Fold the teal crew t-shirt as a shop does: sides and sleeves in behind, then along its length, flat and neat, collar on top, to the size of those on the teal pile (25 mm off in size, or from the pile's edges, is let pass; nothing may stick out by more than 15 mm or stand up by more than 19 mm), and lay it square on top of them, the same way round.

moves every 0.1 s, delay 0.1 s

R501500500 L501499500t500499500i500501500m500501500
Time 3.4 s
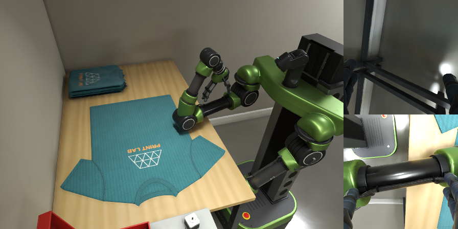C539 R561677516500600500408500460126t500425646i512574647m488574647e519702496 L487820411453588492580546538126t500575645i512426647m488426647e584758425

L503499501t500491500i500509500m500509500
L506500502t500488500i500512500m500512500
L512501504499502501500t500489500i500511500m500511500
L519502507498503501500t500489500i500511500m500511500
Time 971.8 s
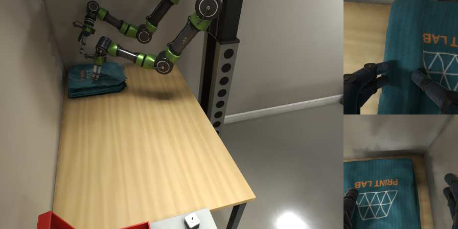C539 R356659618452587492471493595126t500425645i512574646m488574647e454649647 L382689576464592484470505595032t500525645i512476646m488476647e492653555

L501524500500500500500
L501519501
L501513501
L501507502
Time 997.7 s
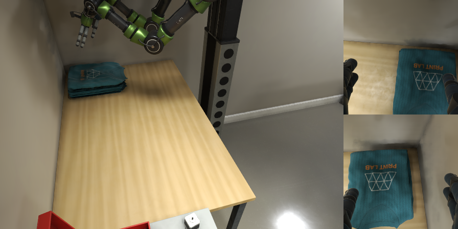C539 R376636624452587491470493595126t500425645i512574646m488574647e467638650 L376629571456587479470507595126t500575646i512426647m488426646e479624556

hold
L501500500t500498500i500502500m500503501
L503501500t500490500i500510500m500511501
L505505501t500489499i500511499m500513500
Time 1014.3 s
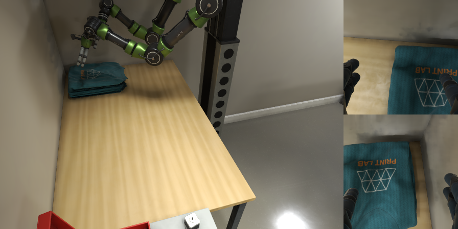C539 R376654624452587491470493595126t500425645i512574646m488574647e467655650 L370657571456587479470507595126t500573646i512427646m488427646e479640556

L510481497
L508484498
L506487498
L504491499
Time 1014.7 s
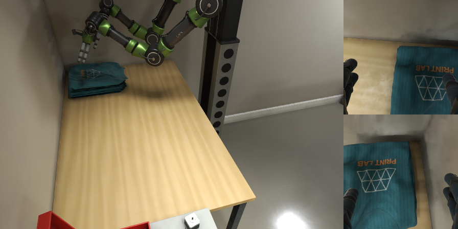C539 R376654624452587491470493595126t500425645i512574646m488574647e467655650 L373651570455587480470507595126t500575645i512426646m488426646e480641555

L503495499
hold
hold
hold
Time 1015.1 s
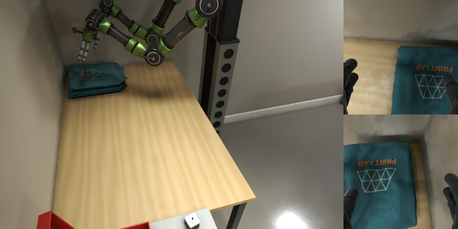C539 R376654624452587491470493595126t500425645i512574646m488574647e467655650 L373649570455587479470507595126t500575645i512426646m488426646e479640555

R502497500 L502497499
R502492500e499492500 L501492499e498492500
R501484500e499484500 L501484499e498483500
R501475499e498476500 L501475499e498475500
R502469499e496472499 L502469499500501500500e497472500
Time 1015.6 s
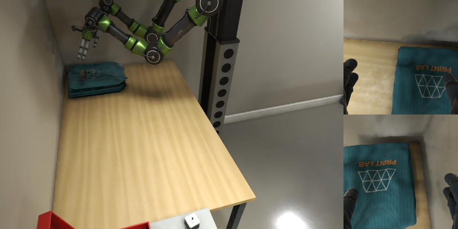C539 R376651624452587491470493595126t500425645i512574646m488574647e467653650 L373646570455587479470507595126t500575645i512426646m488426646e479638555

R502468499e496472499 L502469500e497471500
R502470499e497473500 L502470500e497472500
R501473499e498474500 L502474499e499473500
R501474499e499474500 L501474499e499474500
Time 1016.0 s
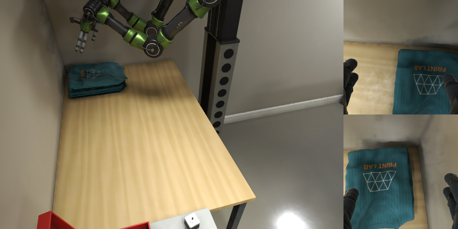C539 R376639624452587491471493595126t500425645i512574646m488574647e466641650 L373634570455587480470507595126t500575645i512426646m488426646e479626555

R501474499e499474500 L501475499e499474500
R501474499e499474500 L502475499e499474500
R502475500e499474500 L502475499e499474500
R502478500e501475500 L502478499e501475500
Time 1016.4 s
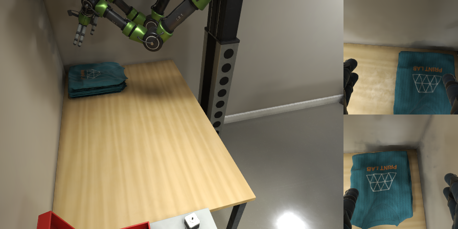C539 R376631624452587491470493595126t500425645i512574646m488574647e466635650 L373626570455587480470507595126t500575645i512426646m488426646e479620555

R502485500e502481500 L502485500e501481500
hold
hold
R501499499 L501499499
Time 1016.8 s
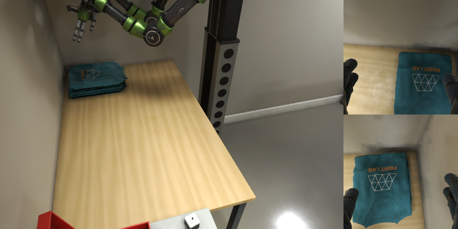C539 R376626624452587491470493595126t500425645i512574646m488574647e467628650 L373622570455587480470507595126t500575645i512426646m488426646e479613555

hold
hold
hold
hold
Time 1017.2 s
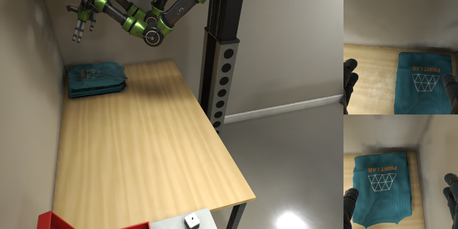C539 R376627624452587491470493595126t500425645i512574646m488574647e467628650 L373622570455587480470507595126t500575645i512426646m488426646e479613555

hold
hold
hold
hold
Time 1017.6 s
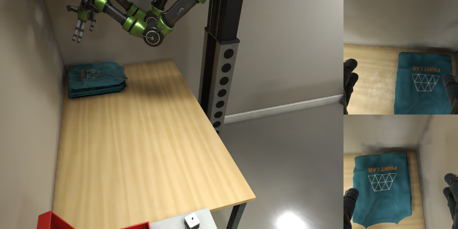C539 R376626624452587491470493595126t500425645i512574646m488574647e467628650 L373622570455587480470507595126t500575645i512426646m488426646e479613555

hold
hold
hold
hold
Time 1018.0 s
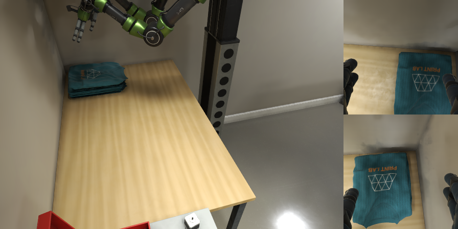C539 R376626624452587491470493595126t500425645i512574646m488574647e467628650 L373622570455587480470507595126t500575645i512426646m488426646e479613555

done
